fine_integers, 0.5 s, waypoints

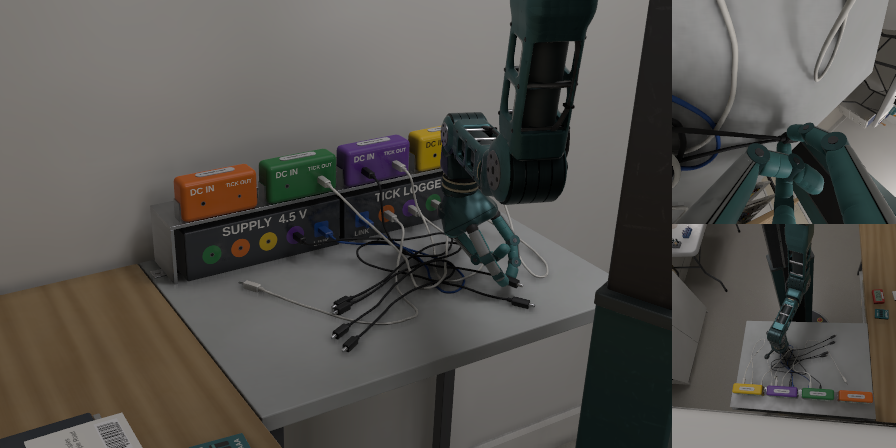R 213 -192 850, -62 0 -79, -79 1 62, 21, tips 0 30 107, 11 7 153, -12 7 152. Base. Camera -411 1004 1563, 57 -70 -43, -77 -63 0
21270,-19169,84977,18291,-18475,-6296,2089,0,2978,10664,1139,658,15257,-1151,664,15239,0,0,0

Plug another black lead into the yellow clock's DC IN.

21679,-20912,89228,22051,-11640,-4207,680,0,2960,10600,-601,-308,14283,587,-400,14196,0,0,0
